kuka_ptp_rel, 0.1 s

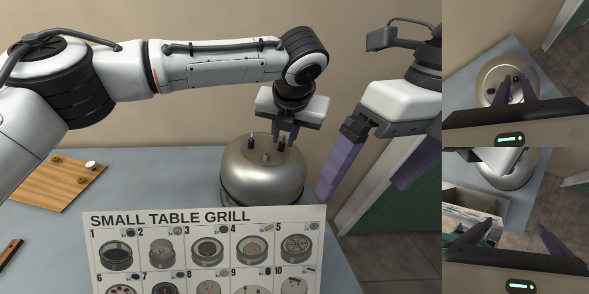R joints 131 48 -105 114 -59 95 -131, 369 -200 312, 0 0 -100, 26 -97 0, 128. L joints 104 -2 -93 72 81 -75 57, 565 -116 252, 44 -17 -88, -35 -94 0, 27. Torso joints 331. Base. Camera 155 9 551, 77 8 -63, 10 -99 0

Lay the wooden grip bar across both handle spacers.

L: PTP_REL {A1 1.48, A2 0.62, A3 1.55, A4 -0.43, A5 1.59, A6 -2.29, A7 -1.43}
L: GRIP(41.9)
